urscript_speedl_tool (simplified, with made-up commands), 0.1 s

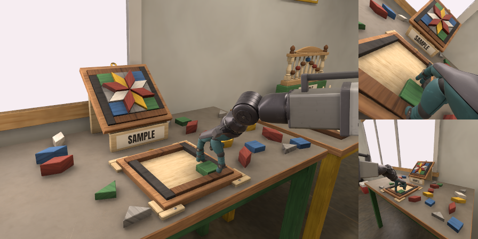R 108 395 723, 1 100 0, -57 1 82, 67, tips 15 4 122, 24 87 123, 7 87 123, -8 29 67, -17 31 59. Base. Camera 1281, 2 34 94, 100 -5 0

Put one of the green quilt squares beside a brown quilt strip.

speedl(in_tool([-0.083, -0.006, -0.069, 0.00, 0.00, 0.04]), a=5)
rq_move(36)
set_thumb([-0.001, 0.014, 0.004])
set_index([0.000, 0.000, 0.000])
set_middle([0.000, 0.009, 0.004])
set_ring([0.000, 0.000, 0.000])
set_little([-0.006, 0.004, 0.011])
set_base([0.000, 0.000, 0.00])
